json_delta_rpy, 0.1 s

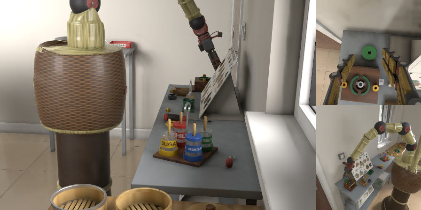R 633 466 122, 44 4 -90, 9 -100 0, 68. Camera 472 -1832 603, -7 96 -29, 100 7 1

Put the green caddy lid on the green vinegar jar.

{"arm": {"position": {"x": 1.3, "y": 0.3, "z": -12.7}}}
